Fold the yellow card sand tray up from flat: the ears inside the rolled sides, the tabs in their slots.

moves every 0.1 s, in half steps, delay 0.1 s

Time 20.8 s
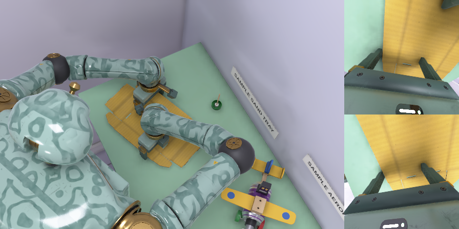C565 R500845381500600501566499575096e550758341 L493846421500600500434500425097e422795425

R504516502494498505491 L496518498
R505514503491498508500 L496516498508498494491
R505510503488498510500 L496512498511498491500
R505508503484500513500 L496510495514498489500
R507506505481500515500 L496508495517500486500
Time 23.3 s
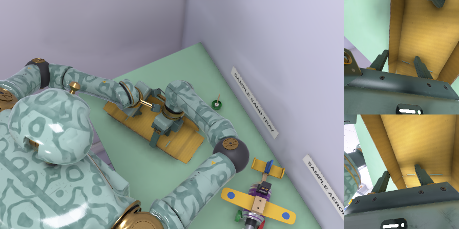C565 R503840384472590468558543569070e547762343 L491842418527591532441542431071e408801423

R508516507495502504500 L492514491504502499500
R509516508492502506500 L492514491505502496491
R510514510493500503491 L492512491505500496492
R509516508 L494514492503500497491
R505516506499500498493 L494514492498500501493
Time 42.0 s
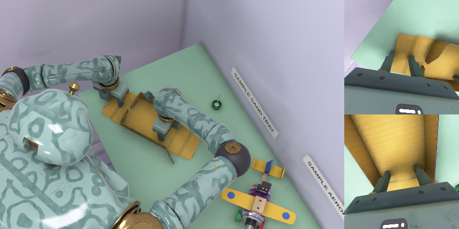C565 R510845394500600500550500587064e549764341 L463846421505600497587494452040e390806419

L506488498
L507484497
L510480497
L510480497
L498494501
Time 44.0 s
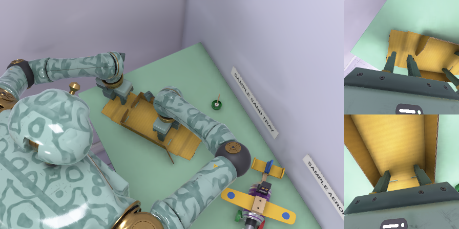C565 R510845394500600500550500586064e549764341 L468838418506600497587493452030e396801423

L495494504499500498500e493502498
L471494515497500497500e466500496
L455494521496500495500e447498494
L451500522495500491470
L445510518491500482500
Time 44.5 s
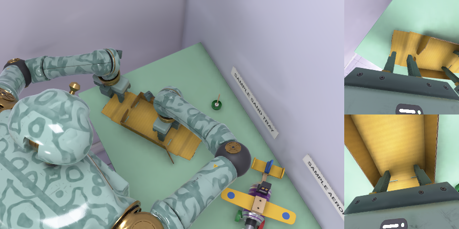C565 R510845394500600500550500586064e549764341 L463836420509599495587490452030e387801422

L443520515487500477500
L457528507485500476500
L479534496487500474500
L492536491490500478500
L498530491492500483500e481524454
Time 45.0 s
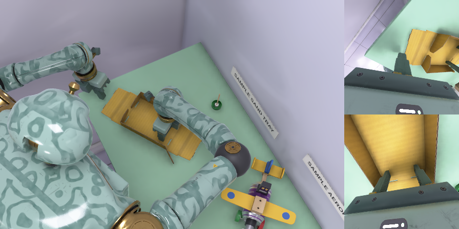C565 R510845394500600500550500586064e549764341 L453841422528595484583468454000e370804412

L500518497495500491500
hold
hold
hold
hold
hold
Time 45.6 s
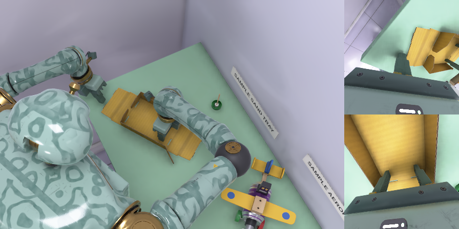C565 R510845394500600500550500586064e549764341 L453845421535592481580460456000e367807406

L503500500
hold
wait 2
L496494508503500507500
L494490515507500515512
L503488516511502520500
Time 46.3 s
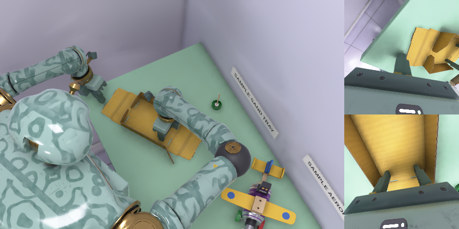C565 R510845394500600500550500587064e549764341 L453844422532593482581463455000e369806409

L516488510510502522519
L531492506512500524500
L540496501512500524510
L536502499512500521500
L526510497511500517500
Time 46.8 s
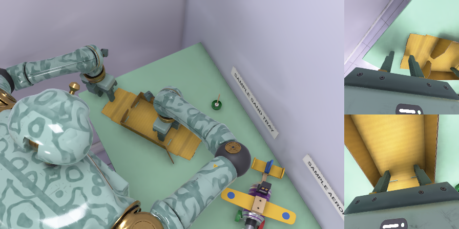C565 R510845394500600500550500587064e549764341 L459843424512599493586486452040e384804419

L513514497506500511500
L504516499e511512491
L500516500
L500514500
hold
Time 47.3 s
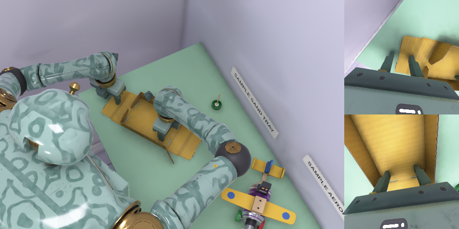C565 R510845394500600500550500587064e549764341 L461846423505600496587493451040e388806418

L500506500
hold
hold
L507504497
L512504493499502498500
L514504491
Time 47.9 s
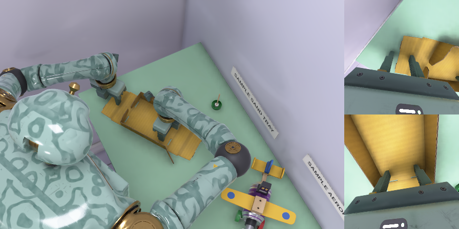C565 R510845394500600500550500587064e549764341 L461846423505600497587495451041e388806418

L515504493
R500516500 L515504493
L515504493
L513504494
L512504496
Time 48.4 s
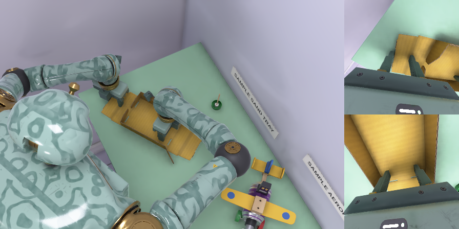C565 R510845394500600500550500587064e549764341 L464846421504600497587495451042e391806418

L510502497
L509498498
L507496497
L507492497
L507488497
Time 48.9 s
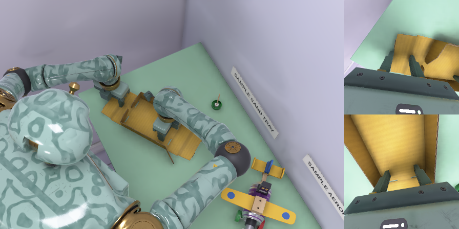C565 R510845394500600500550500586064e549764341 L464846421504600497587495451042e391806418

L509486495
L512484496
L515480493
L517480492
L518482491e515498503
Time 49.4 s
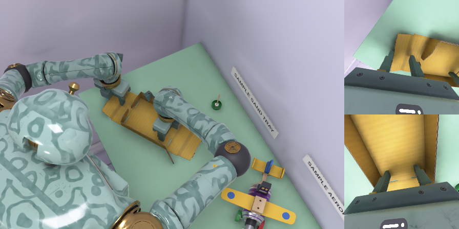C565 R510845394500600499550500586064e549764341 L465841420504600497587495451042e393803421

L520484489
L520488489497502497488
L518492491
L514494491499500498500
L512496493
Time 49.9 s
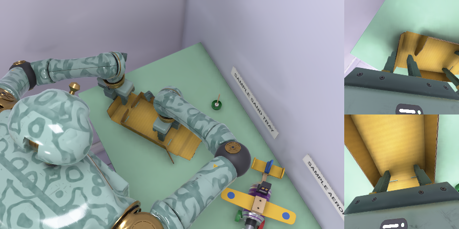C565 R510845394500600500550500586064e549764341 L469838418505600497587494450030e397802422

L515498493
L518500493
L513500494
L491494508500500497500
L467490519498500494500e459498500
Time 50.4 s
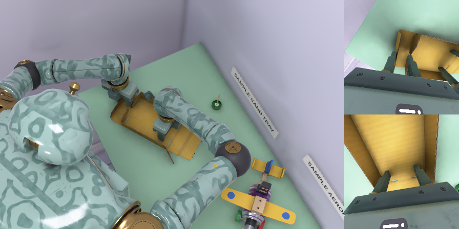C565 R510845394500600500550500586064e549764341 L472838417505600497587494450030e400802422

L450492525495500494500e439498495
L446498526494500492470e432500489
L442510524490500485500
L441520517487500477500
L458530506486500473500
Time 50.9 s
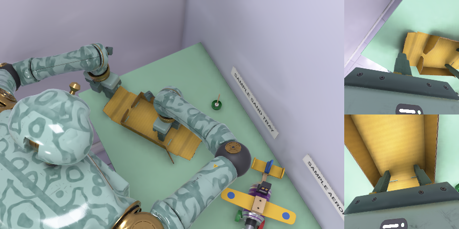C565 R510845394500600500550500586064e549764341 L457838423518598489585479452000e378803417

L479534496487500474500
L492534493489500480500e469526446
L497530493490500485500
L501518494495500491500
L502506499
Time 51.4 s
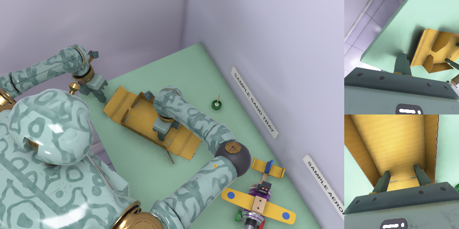C565 R510845394500600500550500586064e549764341 L454845421535592480579460455000e369809405

hold
hold
L507502497499500498500
L517502492496498495500
L520500489495498494500
L520498489494500489500
